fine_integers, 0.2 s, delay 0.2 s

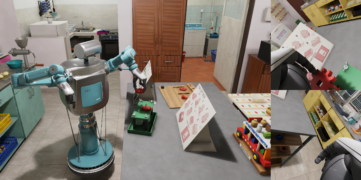R 490 -331 245, 0 1 -100, 100 0 0, 42, tips 15 8 125, 15 86 125, 6 43 74. L 658 80 279, 1 -2 -100, -94 -34 0, 31, tips 15 -15 124, 15 -77 126, 6 -45 63. Base. Camera 1623 -784 854, -69 59 -41, 65 76 -1
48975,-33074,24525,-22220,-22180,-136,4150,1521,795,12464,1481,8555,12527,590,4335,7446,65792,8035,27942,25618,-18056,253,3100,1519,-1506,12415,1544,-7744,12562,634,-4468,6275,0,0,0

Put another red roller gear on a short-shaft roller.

48972,-33083,24524,-22221,-22179,-137,4163,1530,723,12462,1559,8586,12527,589,4289,7499,66589,6387,19520,25706,-17874,359,1592,1597,-2797,12240,1655,-6409,12363,637,-4475,6274,-6,20,1
